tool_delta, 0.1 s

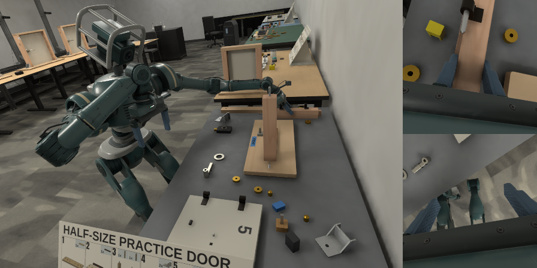R -210 363 705, 0 100 0, -60 0 -80, 110. L 420 597 1238, 59 79 -18, -28 -1 -96, 40. Base. Camera 1378, -7 48 88, 99 14 0

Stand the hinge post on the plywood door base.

L511500486500500500490 B500500500
